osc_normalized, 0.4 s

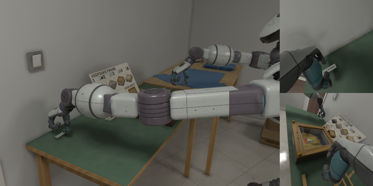R 708 -326 148, -1 1 -100, 71 71 0, 16, tips 25 32 134, 26 83 136, 9 54 93. L 1041 430 30, 0 0 -100, -99 -13 0, 19, tips 24 -31 134, 26 -85 136, 9 -54 93. Base. Camera 156 1126 637, 48 -81 -34, -85 -52 3

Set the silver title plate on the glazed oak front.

[0.000, 0.000, 0.000, 0.000, 0.000, 0.000, 0.73, 0.000, 0.000, 0.000, 0.000, 0.000, 0.000, 0.000, 0.000, 0.000, 0.017, 0.007, -0.062, 0.000, 0.000, 0.000, 0.68, 0.000, 0.000, 0.000, 0.000, 0.000, 0.000, 0.000, 0.000, 0.000, 0.000, 0.000, 0.000]
